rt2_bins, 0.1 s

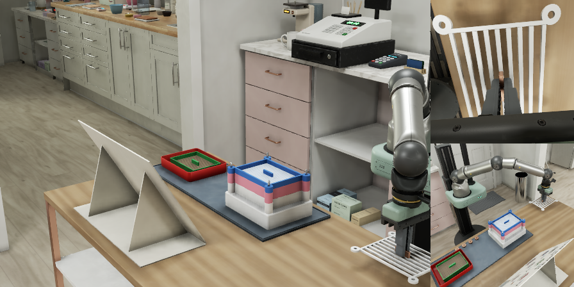R 595 444 57, 1 0 -100, 100 0 1, 5. Base. Camera 1655 1273 771, -52 -79 -33, -83 56 -2

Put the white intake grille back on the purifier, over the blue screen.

0 130 114 142 128 128 128 255 128 128 128
